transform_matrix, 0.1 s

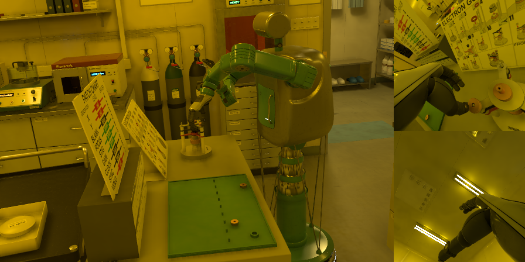R 376 -251 348, 93 0 36, -36 0 93, 96, tips 15 -12 123, 21 106 124, 4 106 125. L 491 85 171, 0 0 -100, -82 -58 0, 36, tips 11 -21 124, 24 -72 125, 7 -72 125. Base. Camera 850 1746 702, -20 -93 -31, -97 23 -8
right matrix: 0.000 -0.364 0.931 0.376 1.000 0.001 0.001 -0.251 -0.001 0.931 0.364 0.348; gripper: 0.096; thumb: 0.015 -0.012 0.123; index: 0.021 0.106 0.124; middle: 0.004 0.106 0.125
left matrix: 0.577 -0.817 -0.005 0.491 -0.817 -0.577 0.004 0.085 -0.006 0.002 -1.000 0.171; gripper: 0.036; thumb: 0.011 -0.021 0.124; index: 0.024 -0.072 0.125; middle: 0.007 -0.072 0.125
base: 0.000 0.000 0.000

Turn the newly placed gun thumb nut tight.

right matrix: 0.000 -0.364 0.931 0.377 1.000 0.000 0.000 -0.251 0.000 0.931 0.364 0.347
left matrix: 0.577 -0.817 -0.002 0.503 -0.817 -0.577 0.002 0.076 -0.002 0.000 -1.000 0.171; gripper: 0.031; thumb: 0.016 -0.027 0.124; index: 0.024 -0.073 0.125
